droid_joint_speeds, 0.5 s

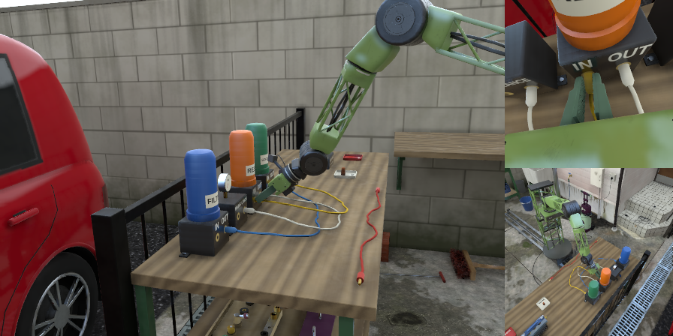R joints 5 64 88 -33 -25 19, 1141 -31 44, 76 17 -63, 22 -98 0, 14. Torso joints 778. Base. Camera 448 1115 492, 51 -83 -24, -85 -52 -3

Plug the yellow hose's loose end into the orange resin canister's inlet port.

[0.00, 0.00, 0.00, 0.00, 0.01, 0.00, 0.67, 0.000, -0.001, 0.000, 0.000]
